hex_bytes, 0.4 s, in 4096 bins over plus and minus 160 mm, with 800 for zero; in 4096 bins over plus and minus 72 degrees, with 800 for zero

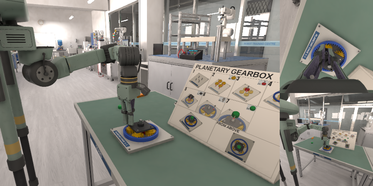R -41 291 646, 0 100 0, 51 0 86, 8. Base. Camera 354, 0 27 96, 100 0 0

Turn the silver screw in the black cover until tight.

7E082F8028037FFD6AFFF800800800
